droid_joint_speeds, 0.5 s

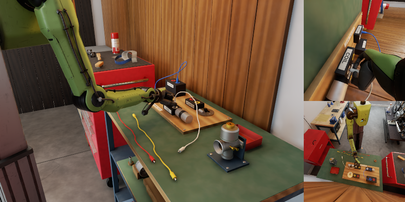R joints 5 6 76 -12 -65, 597 -249 63, 65 -60 -47, 69 73 2, 0, tips 15 38 105, 21 59 108, 6 45 63, -10 43 56. Torso joints 881. Base. Camera -308 -823 518, 72 58 -38, 62 -79 -3

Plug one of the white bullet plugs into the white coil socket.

[0.02, -0.01, -0.11, 0.09, -0.01, 1.00, 0.000, 0.003, -0.002, 0.001, -0.002, -0.002, 0.000, 0.000, 0.000, 0.000, 0.000, 0.000, 0.000, 0.000, 0.000, 0.000]
